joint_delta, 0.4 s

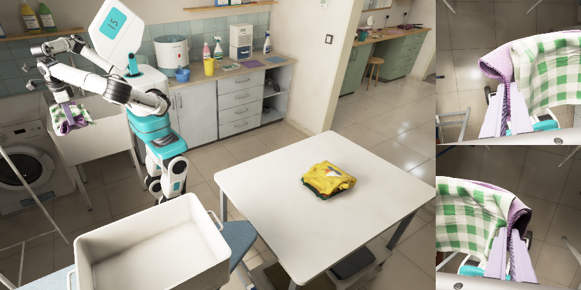R joints 137 32 -109 93 -46 88 57, 422 -108 407, 0 17 -98, -1 -98 -17, 6. L joints 132 34 -103 94 -50 91 -121, 419 109 406, 0 -18 -98, 0 -98 18, 7. Torso joints 399. Base. Camera 438 1305 952, -46 -68 -57, -82 57 -3

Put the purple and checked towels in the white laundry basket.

R501500500501500500501499 L501500500501500501501499 B508500515
